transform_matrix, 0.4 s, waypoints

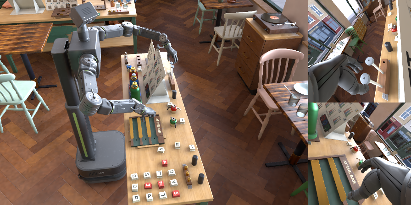R 411 -340 150, 0 1 -100, 87 49 1, 62, tips 13 2 105, 20 77 105, 5 77 105, -8 34 55, -18 33 50. L 672 241 200, 0 0 -100, -74 68 0, 40, tips 12 -13 104, 20 -66 106, 5 -66 105, -8 -34 56, -18 -33 50. Base. Camera 308 -1495 1312, 9 74 -66, 99 -13 -1
right matrix: -0.495 0.869 0.003 0.411 0.869 0.495 0.006 -0.340 0.003 0.006 -1.000 0.150; gripper: 0.062; thumb: 0.013 0.002 0.105; index: 0.020 0.077 0.105; middle: 0.005 0.077 0.105; ring: -0.008 0.034 0.055; little: -0.018 0.033 0.050
left matrix: -0.676 -0.737 0.004 0.672 -0.737 0.676 -0.001 0.241 -0.002 -0.003 -1.000 0.200; gripper: 0.040; thumb: 0.012 -0.013 0.104; index: 0.020 -0.066 0.106; middle: 0.005 -0.066 0.105; ring: -0.008 -0.034 0.056; little: -0.018 -0.033 0.050
base: 0.000 0.000 0.000

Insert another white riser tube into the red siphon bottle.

right matrix: -0.495 0.869 0.003 0.411 0.869 0.495 0.005 -0.340 0.003 0.005 -1.000 0.150; gripper: 0.063; ring: -0.008 0.034 0.054
left matrix: -0.676 -0.737 0.004 0.671 -0.737 0.676 0.000 0.241 -0.003 -0.003 -1.000 0.190; gripper: 0.038; thumb: 0.012 -0.014 0.105; index: 0.020 -0.064 0.106; middle: 0.005 -0.064 0.105; ring: -0.008 -0.034 0.055; little: -0.017 -0.033 0.050
